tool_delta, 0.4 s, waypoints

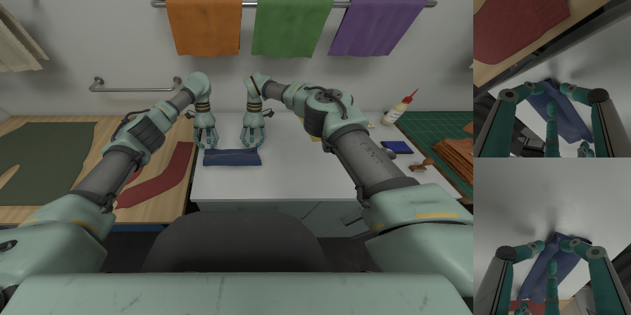R 70 513 484, 1 97 -25, 0 -25 -97, 30, tips 0 -23 146, 20 12 146, -20 11 147. L -128 514 478, 2 95 -31, 0 31 95, 30, tips 0 23 146, 20 -11 146, -20 -11 146. Base. Head 0 52. Camera 974, 0 79 62, 100 0 0

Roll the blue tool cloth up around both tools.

R507516470517499500500i501500501m500501500 L506485470481500499500t500500500i500500500m499500500 B500500500
